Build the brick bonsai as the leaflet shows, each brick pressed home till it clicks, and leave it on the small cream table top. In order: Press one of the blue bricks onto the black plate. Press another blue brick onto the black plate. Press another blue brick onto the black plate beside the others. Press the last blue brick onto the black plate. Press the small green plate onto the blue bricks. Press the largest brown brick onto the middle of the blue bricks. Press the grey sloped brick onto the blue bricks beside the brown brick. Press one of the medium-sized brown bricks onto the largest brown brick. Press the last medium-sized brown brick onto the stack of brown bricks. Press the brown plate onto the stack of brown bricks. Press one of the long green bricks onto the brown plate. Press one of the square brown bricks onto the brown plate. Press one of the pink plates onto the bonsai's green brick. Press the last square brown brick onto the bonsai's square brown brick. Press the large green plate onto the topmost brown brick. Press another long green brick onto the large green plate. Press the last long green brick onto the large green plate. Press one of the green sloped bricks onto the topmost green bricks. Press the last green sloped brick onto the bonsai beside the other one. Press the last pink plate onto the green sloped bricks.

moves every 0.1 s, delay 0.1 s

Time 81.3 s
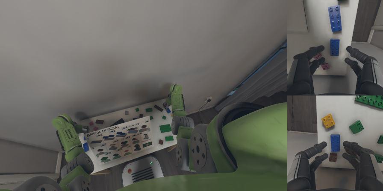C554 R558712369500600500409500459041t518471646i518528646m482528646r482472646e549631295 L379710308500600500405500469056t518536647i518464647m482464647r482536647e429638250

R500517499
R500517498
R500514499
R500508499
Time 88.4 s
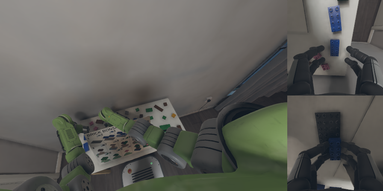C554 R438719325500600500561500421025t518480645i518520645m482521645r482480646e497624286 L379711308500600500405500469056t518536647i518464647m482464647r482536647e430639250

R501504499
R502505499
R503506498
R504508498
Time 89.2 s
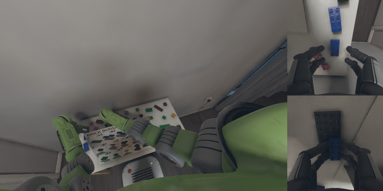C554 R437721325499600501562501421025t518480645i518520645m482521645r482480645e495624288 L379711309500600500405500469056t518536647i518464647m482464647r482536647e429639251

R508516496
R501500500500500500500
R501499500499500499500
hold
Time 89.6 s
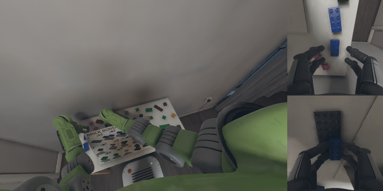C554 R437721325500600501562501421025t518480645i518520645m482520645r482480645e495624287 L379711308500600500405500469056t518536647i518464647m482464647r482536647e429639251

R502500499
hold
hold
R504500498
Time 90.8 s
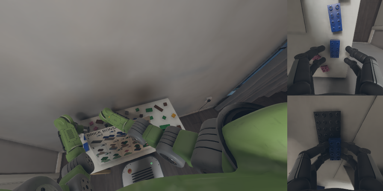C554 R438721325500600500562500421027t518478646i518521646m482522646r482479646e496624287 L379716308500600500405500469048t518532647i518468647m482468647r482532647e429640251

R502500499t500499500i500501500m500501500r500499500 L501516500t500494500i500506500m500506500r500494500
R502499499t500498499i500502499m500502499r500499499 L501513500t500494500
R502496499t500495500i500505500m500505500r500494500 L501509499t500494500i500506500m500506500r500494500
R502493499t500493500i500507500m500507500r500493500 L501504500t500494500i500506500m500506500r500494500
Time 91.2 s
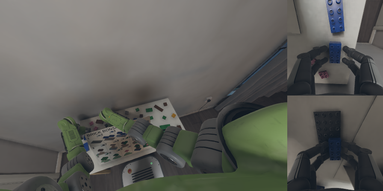C554 R438720324500600500562500421033t518475645i518524646m482524646r482476646e497624286 L379722308500600500405500469036t518525647i518474647m482474647r482526647e428640251

R501488499t500495501m500505501 L502501499t500494500i500506500m500506500r500494500
R503485500i500503501 Lt500494500i500506500m500506500r500494500
R508483504 Lt500499500i500501500m500501500r500498500
R517482509i500501501 Lt500488496i500517494m500517494r500483494
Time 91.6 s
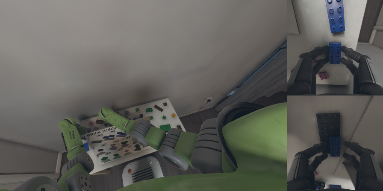C554 R439715325500600500562500421043t518470646i518530646m482529646r482470646e500625285 L379722309500600500405500469028t518521648i518477648m482477647r482522647e428640252

R531479516499502500500 Lt500477489i500533484m500532484r500468484
R543477521499505500500r500500501 Lt500469483i500543475m500543475r500458475
R553481524500510500500m500501500 Lt500470484r500459477
R558488525500514499500 Lt500471485r500460478
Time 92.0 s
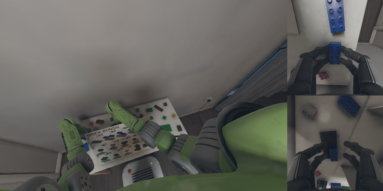C554 R455706333499600500555500417044t518470646i518530647m482529646r482470647e513628283 L379722308500600500405500469024t518519646i518478646m482479646r482520646e428640252

R561495524500517499500 L501499499r500461478
R561499523500518499500
R562503522500518499500
R562505523500516499500
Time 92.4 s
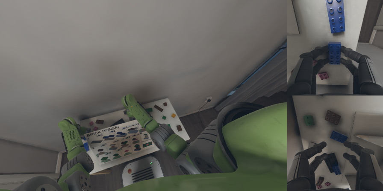C554 R481705344499600500533500405044t518470646i518530647m482530646r482470647e525631281 L379722308500600500405500469024t518519646i518478646m482479646r482520646e428640252

R562506522500515499500
R562505522501513499500
R562506522501510499500
R561505522500508500500e515498509
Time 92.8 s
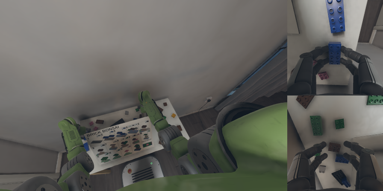C554 R507707353499600500514500401044t518470646i518530647m482530646r482470647e534633281 L379722308500600500405500469024t518519646i518478646m482479646r482520646e428640252

R556504520e513496512
R550504518e511497512
R539504514e509498511
R528503510e506498509
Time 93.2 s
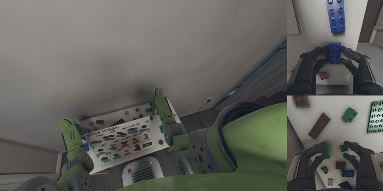C554 R528710361499600499510499401044t518470646i518530647m482530646r482470647e539632286 L379723308500600500405500469024t518519646i518478646m482479646r482520646e428640252

R515501505e503499505
R505500501501500499500e500500502
Re499500501
R500499499
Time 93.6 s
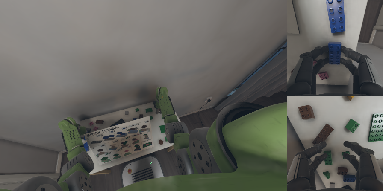C554 R531710362500600500511500401044t518470646i518530647m482530646r482470647e540632287 L379722308500600500405500469024t518519646i518478646m482479646r482520646e428640252

hold
hold
R500500499
R499500499
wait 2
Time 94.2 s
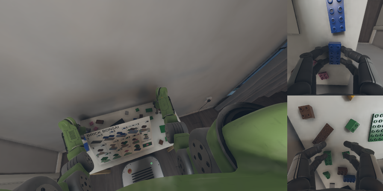C554 R531710362500600500511500401044t518470646i518530647m482530646r482470647e540632287 L379722308500600500405500469024t518519646i518478646m482479646r482520646e428640252

hold
L501492500
L503483501500501500500
L510472505500507500500
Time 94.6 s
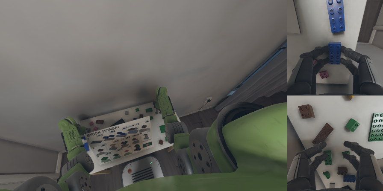C554 R531710362500600500511500401044t518470646i518530647m482530646r482470647e540632287 L380719309500600500405500470024t518519646i518478646m482479646r482520646e429640251

L517465510500515501500
L526468517500524500500
L533476523500531500500
L538485526500533500500
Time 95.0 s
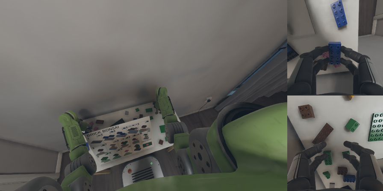C554 R531710363500600500511500401044t518470646i518530647m482530646r482470647e540632287 L389707316499600500400499502024t518519646i518478646m482479646r482520646e433639251

L540492527499533499500
L542497528499532499500
L543500529500531499500
L545501530501529500500
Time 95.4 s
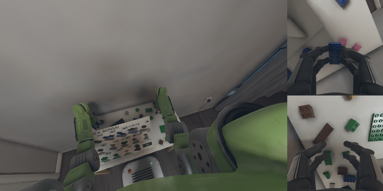C554 R531710362500600500511500401044t518470646i518530647m482530646r482470647e540632287 L407705328500600499412500547024t518519646i518478646m482479646r482520646e436637257

L546503530501525500500
L544503529501518499500
L539503527501512499500
L531503520500506499500
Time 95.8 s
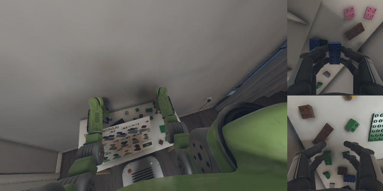C554 R531710362500600500511500401044t518470646i518530647m482530646r482470647e539632287 L425707340499600500429500571024t518519646i518478646m482479646r482520646e441635265

L523502514
R500499499 L512500507501500500500
hold
hold
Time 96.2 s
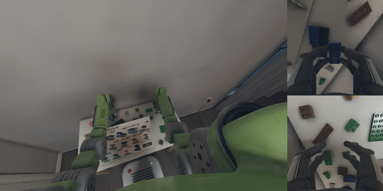C554 R531710362500600500511500401044t518470646i518530647m482530646r482470647e539632286 L432707344499600500431500572024t518519646i518478646m482479646r482520646e442634268

hold
hold
hold
L499500499
hold
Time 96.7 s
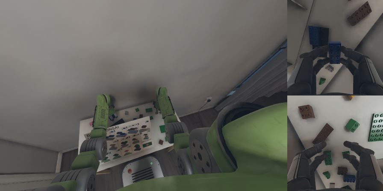C554 R531710362500600500511500401044t518470646i518530647m482530646r482470647e540632287 L432707345500600500431500572024t518519646i518478646m482479646r482520646e442634268

hold
hold
B496501500
B484503501
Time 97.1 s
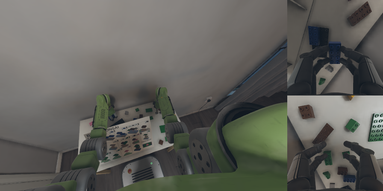C554 R531710362500600500511500401044t518470646i518530647m482530646r482470647e540632286 L432707344500600500431500572024t518519646i518478646m482479646r482520646e442634268

B472505503
B467505504
B475504502
hold
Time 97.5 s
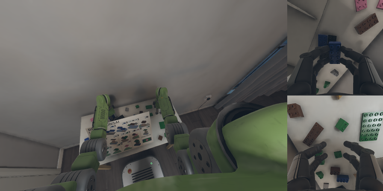C554 R531710363500600501510501401044t518470646i518530647m482530646r482470647e540632288 L432707345500600501431499572024t518519646i518478646m482479646r482520646e442634269

hold
hold
hold
hold
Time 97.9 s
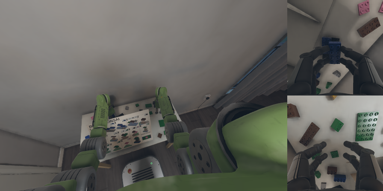C554 R531711362500600500511500401044t518470646i518530647m482530646r482470647e540631285 L431708344500600499430500572024t518519646i518478646m482479646r482520646e442633267

hold
hold
hold
hold
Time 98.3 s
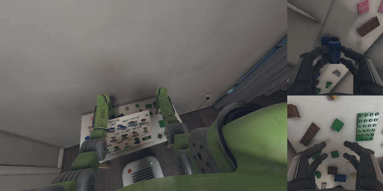C554 R531710363500600501510501401044t518470646i518530647m482530646r482470647e539632288 L432707345500600501431499572024t518519646i518478646m482479646r482520646e442634269

hold
R500501502 L505502506
L513501509500502500500
L522501513500505500500
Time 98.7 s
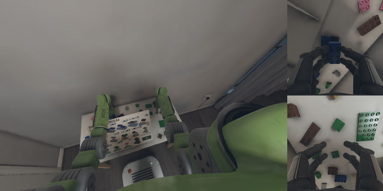C554 R531711362500600500511500401044t518470646i518530647m482530646r482470647e540632286 L434708346500600500431500573024t518519646i518478646m482479646r482520646e443633270

L527504516499508500500
L524508515499508500500
L517511512500507499500
R499500500 L509512506501504499500
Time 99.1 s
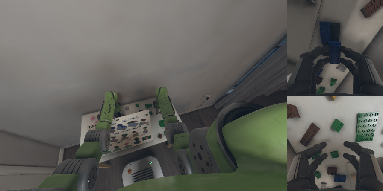C554 R531710362500600500511500401044t518470646i518530647m482530646r482470647e539632287 L443712353500600498440501580024t518519646i518478646m482479646r482520646e446629280

L503509502501502500500
L500507499i500543475r500461479
L499504499
hold
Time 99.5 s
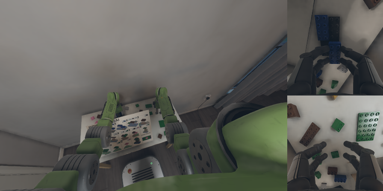C554 R531710362500600500511500401044t518470646i518530647m482530646r482470647e540632286 L445715354500600499441501581024t518519646i518478646m482479646r482520646e447628281

L500499499
hold
hold
hold
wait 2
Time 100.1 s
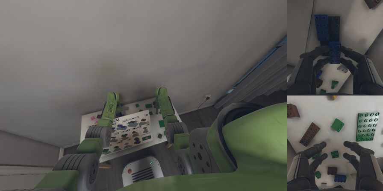C554 R531710362500600500511500401044t518470646i518530647m482530646r482470647e539632286 L445715354500600499441501581024t518519646i518478646m482479646r482520646e447628281

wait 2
L500500499
L500503499
L500505498500499500500
L499505497
L499504497
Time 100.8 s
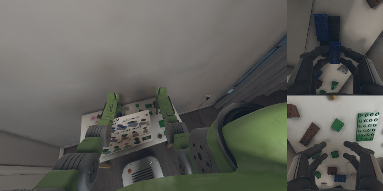C554 R531710362500600500511500401044t518470646i518530647m482530646r482470647e539632286 L445717354500600499440501580024t518519646i518478646m482479646r482520646e447628281

L499504497501500500500
L500505498
L500505498
L500504499
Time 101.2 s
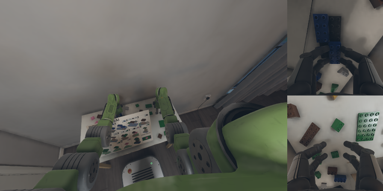C554 R531710362500600500511500401044t518470646i518530647m482530646r482470647e539632287 L444719353500600499440500580024t518519646i518478646m482479646r482520646e447628282

L500504498
L500506497
L500508496
L500510495
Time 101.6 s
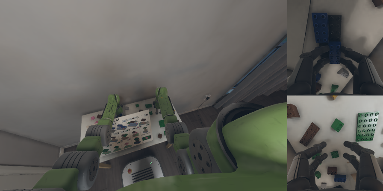C554 R531710362500600500511500401044t518470646i518530647m482530646r482470647e539632287 L444720354500600500440500580024t519519646i518478646m482479646r482520646e446627283

L500512494
L500514493i500541477m500541477r500460477
L500516492
L500516492
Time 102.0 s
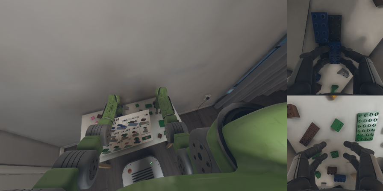C554 R531710363500600500511500401044t518470646i518530647m482530646r482470647e539632288 L444721355499600501440499580024t519519646i518479646m482479646r482520646e446627284

L500517491
L500519490
L499501501500500500500
hold
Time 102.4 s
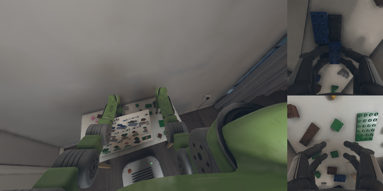C554 R531710363500600500511500401044t518470646i518530647m482530646r482470647e539632289 L444721355499600501440499580024t519519646i518479645m482479645r482520645e446627285

hold
hold
hold
hold
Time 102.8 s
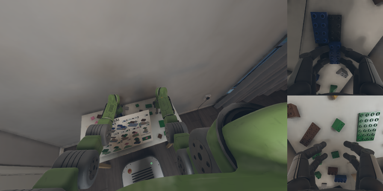C554 R531710362500600500511500401044t518470646i518530647m482530646r482470647e539632286 L444721355499600501440499580024t519519646i518479645m482479646r482520646e447627283

hold
L500501497
hold
hold
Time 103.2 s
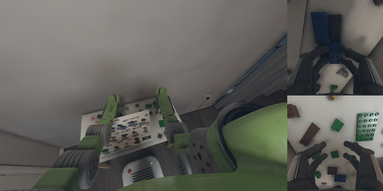C554 R531710362500600500510500401044t518470646i518530647m482530646r482470647e539632287 L444721355499600501440499580024t519519646i518479645m482479646r482520646e447627283

hold
L500502497t500478490i500532485m500532485r500469485
Lt500492498i500512497m500512497r500488497
Lt500501500i500500501m500500501r500500501
Lt500501500i500499500m500499500r500501500
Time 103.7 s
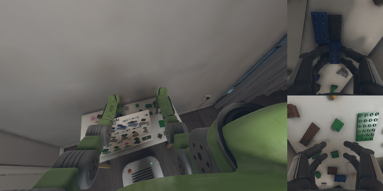C554 R531710362500600500511500401044t518470646i518530647m482530646r482470647e539632287 L444721355499600501440499580027t519521646i518478646m482478646r482521646e446627283

Lt500501500i500499500m500499500
L499501497t500501499i500498499m500498499r500501499
L500497497t500505500i500494500m500494500r500505500
L500492498t500508500i500492500m500492500r500508500
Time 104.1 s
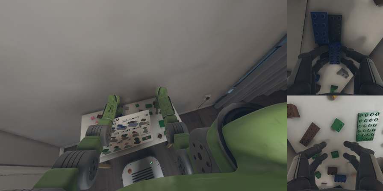C554 R531710362500600500511500401044t518470646i518530647m482530646r482470647e539632286 L444721354499600501440499580032t519523646i518475646m482476646r482524646e447628282

L500488498i500494501m500494501
L499484498i500498500r500504500
L494479496500496500500
L486475493500492500500i500501500
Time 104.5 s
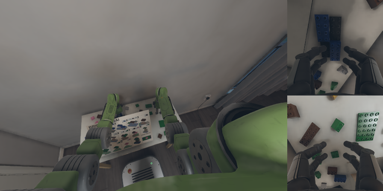C554 R531710362500600500510500401044t518470646i518530647m482530646r482470647e539632286 L443714354499600501439499579044t519530646i518470646m482470647r482530646e446630278

L472475487500486500500
L460475482500481499500
L451479477500477499500
L448484474500476500500
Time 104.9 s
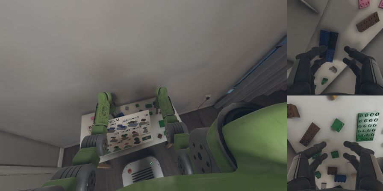C554 R531710362500600500511500401044t518470646i518530647m482530646r482470647e539632286 L428704347500600502420499561044t519530646i518470646m482470647r482530646e441633270

L447488472499476500500
L448491471499476500500
L449495468500476500500
L451498466500475500500
